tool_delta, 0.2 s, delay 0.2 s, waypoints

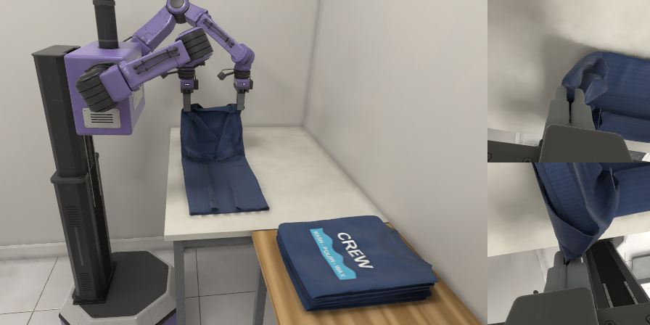R -208 424 1363, 0 100 0, 18 0 -98, 5. L 8 424 1418, 0 100 0, 19 0 -98, 7. Base. Camera 638, 2 44 90, 100 -6 0

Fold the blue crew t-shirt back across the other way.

R510523500500500508497 L511540500499500509499 B500500539
